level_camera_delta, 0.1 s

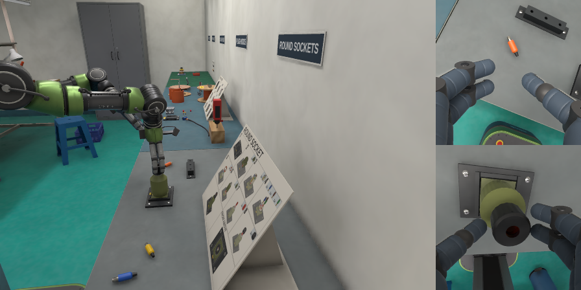R -207 412 833, 6 98 -19, 32 -20 -93, 44, tips 0 -31 145, 12 30 147, -12 30 147. L -323 341 1064, 53 83 17, 41 -7 -91, 27, tips 0 22 145, 12 -22 147, -12 -21 147. Base. Camera 531, 0 37 93, 100 0 0

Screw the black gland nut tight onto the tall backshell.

R499499500501431500501t500500500i500501500m500500500 L500500500500500500501t500501500i500499500m500500500 B500500500
